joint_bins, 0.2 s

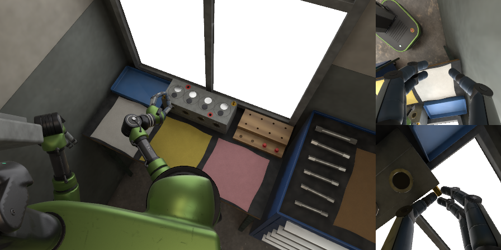R joints -29 15 76 -61 -89 16, 679 -119 127, 92 -34 -20, 39 76 52, 2, tips 0 -11 146, 12 13 147, -12 4 146. L joints 0 4 131 -25 -102 -153, 468 269 214, 0 0 -100, 76 64 0, 40, tips 0 29 146, 12 -28 147, -12 -28 147. Torso joints 648. Base. Camera -28 -263 1247, 44 4 -90, -6 -100 -7

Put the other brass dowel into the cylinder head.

128 128 128 128 128 128 10 128 126 128 128 131 128 128 130 128 128 128 128 128 128 128 81 128 128 128 128 128 128 128 128 128 128 128 128 128
